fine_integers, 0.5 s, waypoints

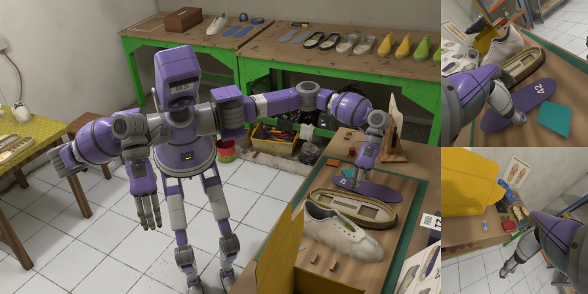R 567 -127 338, 0 0 -100, 100 0 0, 96, tips 15 -12 123, 21 106 124, 4 106 125, -13 107 122. L 343 591 58, -4 -1 -100, -70 71 2, 78, tips 15 0 124, 24 -93 125, 6 -93 125, -10 -40 66. Base. Camera 1362 -45 1032, -82 11 -57, 21 97 -11
56738,-12730,33837,22209,22207,8,9600,1494,-1202,12307,2111,10564,12424,395,10632,12533,-1255,10667,12163,34275,59140,5793,11774,-28723,-74,7824,1519,-10,12429,2382,-9344,12533,588,-9322,12529,-994,-4023,6610,0,0,0

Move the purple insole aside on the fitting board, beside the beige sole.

56751,-12725,33831,22210,22207,7,9600,1492,-1200,12307,2112,10562,12425,393,10631,12533,-1256,10666,12164,34105,58678,2785,11765,-28722,-69,7844,1526,5,12427,2387,-9349,12531,589,-9340,12529,-921,-4025,6620,1,1,-2
